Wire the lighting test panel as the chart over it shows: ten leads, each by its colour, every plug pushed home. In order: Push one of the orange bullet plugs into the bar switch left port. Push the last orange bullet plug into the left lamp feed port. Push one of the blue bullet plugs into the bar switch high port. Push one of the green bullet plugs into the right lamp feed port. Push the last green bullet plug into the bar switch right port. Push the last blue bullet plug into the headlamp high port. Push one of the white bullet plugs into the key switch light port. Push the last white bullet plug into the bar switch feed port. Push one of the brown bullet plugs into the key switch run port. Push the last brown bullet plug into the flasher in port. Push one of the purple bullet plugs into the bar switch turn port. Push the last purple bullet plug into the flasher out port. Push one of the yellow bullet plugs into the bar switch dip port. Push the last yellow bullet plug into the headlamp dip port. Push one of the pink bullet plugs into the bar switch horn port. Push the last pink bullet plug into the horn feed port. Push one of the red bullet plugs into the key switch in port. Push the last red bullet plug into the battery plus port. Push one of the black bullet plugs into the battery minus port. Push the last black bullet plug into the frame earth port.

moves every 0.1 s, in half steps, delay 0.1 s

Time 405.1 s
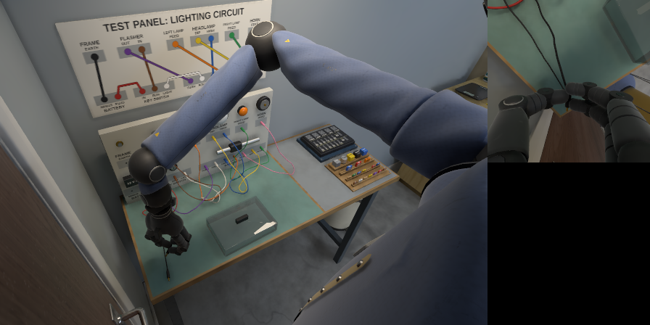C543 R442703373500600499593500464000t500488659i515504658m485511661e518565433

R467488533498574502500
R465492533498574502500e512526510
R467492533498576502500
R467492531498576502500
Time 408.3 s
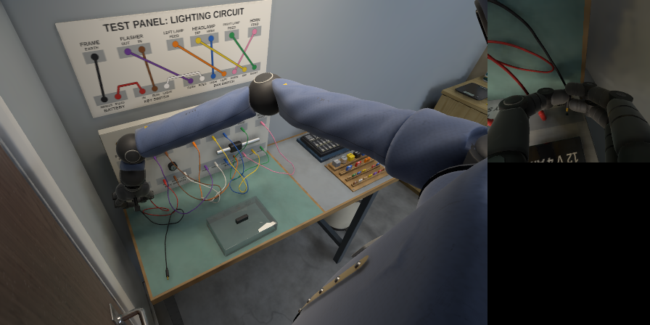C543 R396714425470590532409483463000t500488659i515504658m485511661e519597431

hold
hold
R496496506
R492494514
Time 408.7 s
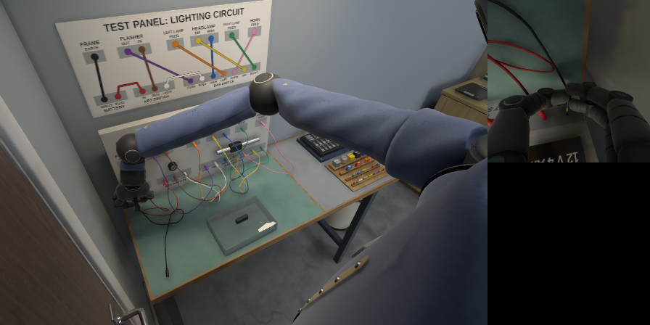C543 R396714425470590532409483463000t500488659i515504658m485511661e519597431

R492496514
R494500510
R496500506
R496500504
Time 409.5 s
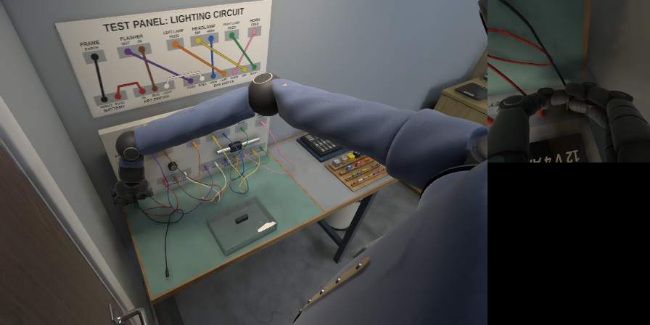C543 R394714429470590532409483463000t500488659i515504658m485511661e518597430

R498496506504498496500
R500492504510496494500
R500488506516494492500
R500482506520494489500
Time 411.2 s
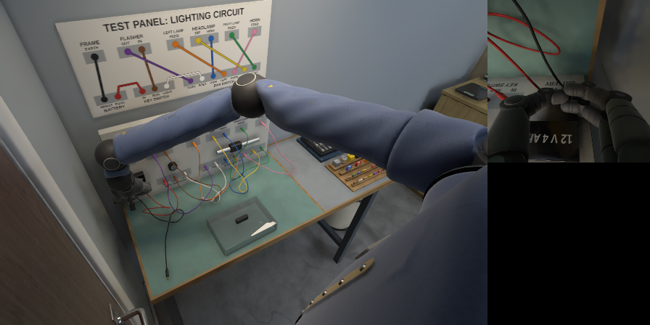C543 R395710431481585549407500464000t500488660i515502657m485498656e506593421

R500498494500500500500t500522482i500489493m500493493
Rt500508492i500501499m500506500
Rt500495497i500513503m500517503
Rt500492499i500515504m500518504
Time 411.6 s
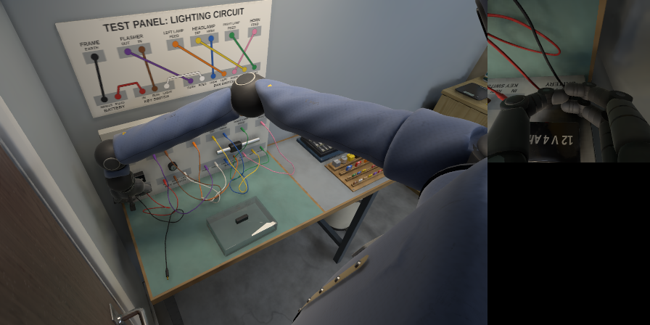C543 R395710431481585549407500464000t500489660i515504657m485499656e506593422

Rt500491500i500514504
Rt500495500i500507501
Ri500501500m500503500
hold
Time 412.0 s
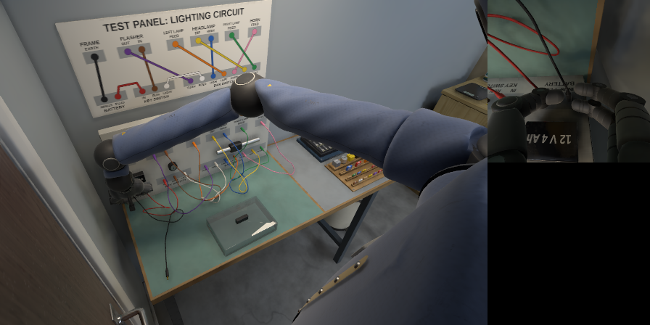C543 R395710431481585549407500464015t500480659i515519660m485516660e506593422

R502494494t500501500
R504488488
R507472478498500498500
R513458468494498496500
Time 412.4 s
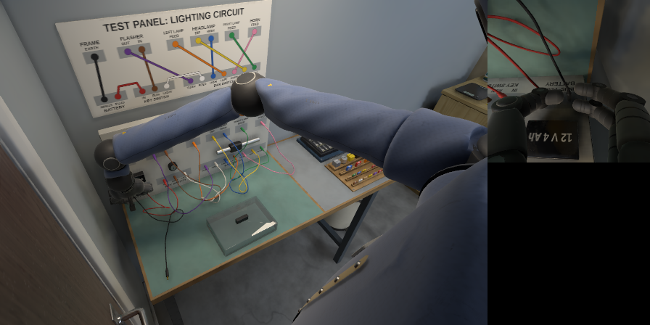C543 R395709430481585549407500464015t500481658i515518660m485518660e506593422

R527450451486488494500
R544452435476476491500e547472543
R560464422470460485500e561476550
R570478414467446481500e567484550
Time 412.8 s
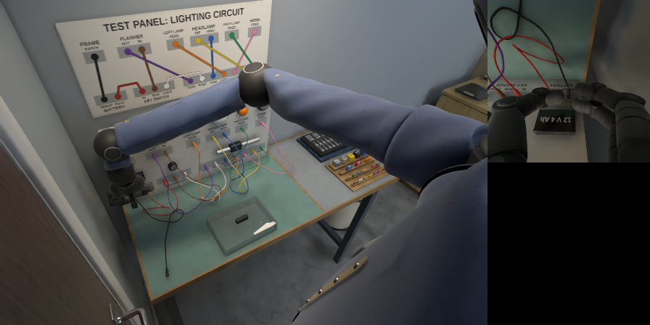C543 R401700419480590538411500455014t500481658i515518660m485518660e513587428

R570494416471434481500
R560502422477426481500
R546510433486418482500
R534514441494410486500e508490506
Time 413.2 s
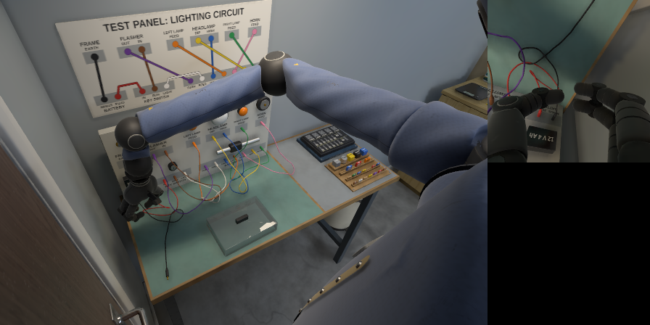C543 R417698399483598508448498414014t500481658i515518660m485518660e526584437

R529518445498406490500e494484498
R527518447500406492500e488482494
R529518449500406492500e482480490
R529518451502406492500
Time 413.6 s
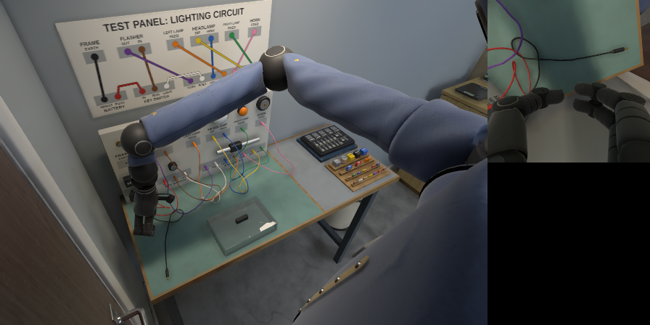C543 R423702389488599498508499400014t500481658i515518660m485518660e525580437

R527518451504406494500
R527518447504406496500
R527518447506406496500
R527518447508406498500e455470469
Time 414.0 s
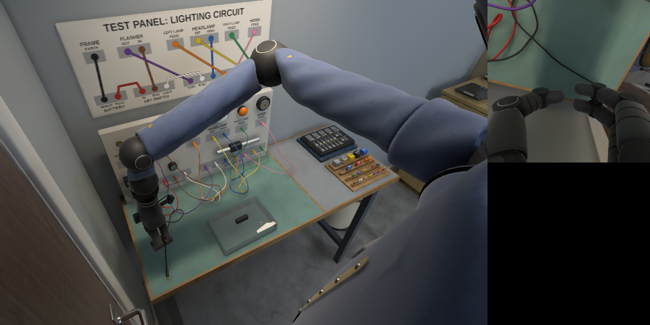C543 R431707377497600494578499438014t500481658i515518660m485518660e516574432

R529518449506408498500
R527518451506412500500
R523524459506428500500
R515530472504448500500
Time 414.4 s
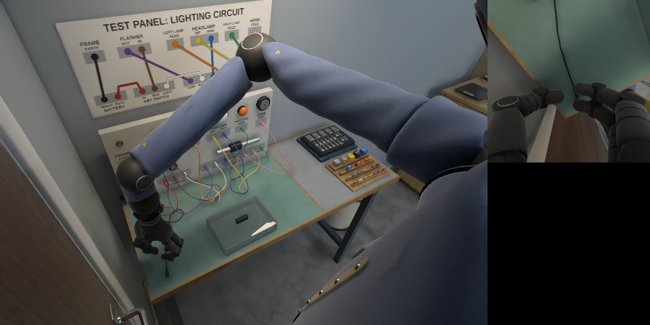C543 R436711367500600498600500496014t500481658i515518660m485518660e509569427

R508528482502470500500
R504520492e492512494
R502510498e496504498
R500502498500500500500e498502500
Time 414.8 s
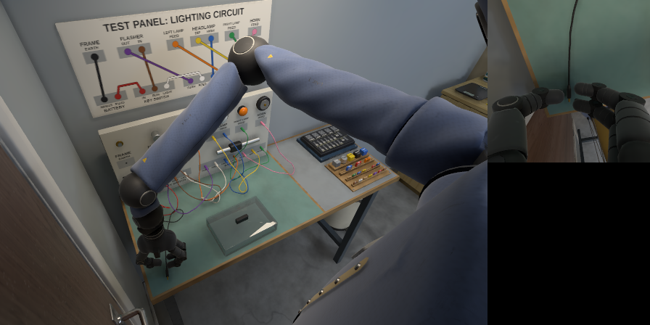C543 R438717364501600500598499521014t500481658i515518660m485518660e505570423

hold
hold
R500510496500496500500
R500522494500492500500
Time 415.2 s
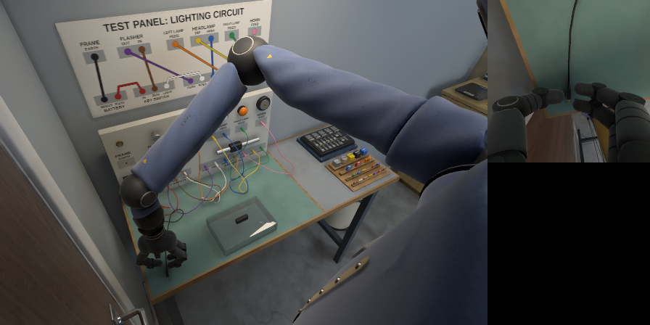C543 R438718364501600500598499521014t500481658i515518660m485518660e505570423

R502528494500490500500
R502526496500490500500
R500522496
R500520496
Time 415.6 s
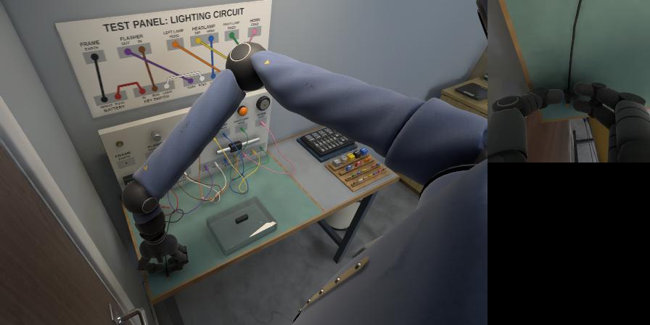C543 R439724363501600500596499528014t500481658i515518660m485518660e504574422

R500516498
R500510498
hold
R500502496
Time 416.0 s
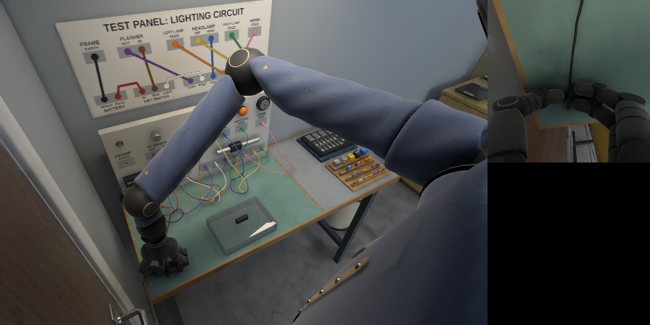C543 R439727363501600500596499529014t500481658i515518660m485518660e503576422

Rt500504500i500496500m500495500
hold
R500502498t500504501i500496501
Rt500503501i500496501m500496501
Rt500503501i500496501m500496501
